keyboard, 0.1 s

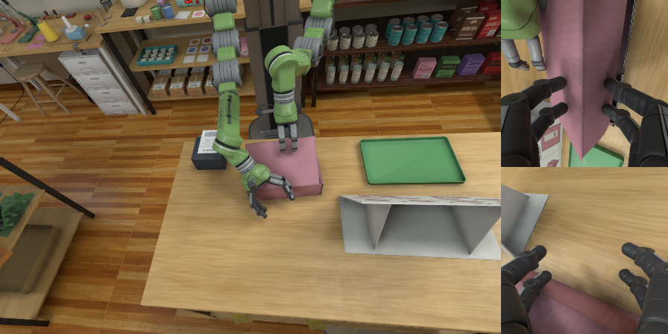R -23 771 364, 52 70 -49, -86 40 -32, 90, tips 18 -53 147, 18 53 147, -18 53 147, -18 -52 146. L 26 680 530, 1 93 -37, -2 37 93, 43, tips 19 30 147, 18 -29 146, -18 -29 146, -18 30 146. Base. Camera 829, -12 83 55, 99 14 0

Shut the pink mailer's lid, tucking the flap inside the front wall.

L> f2 s1 x1
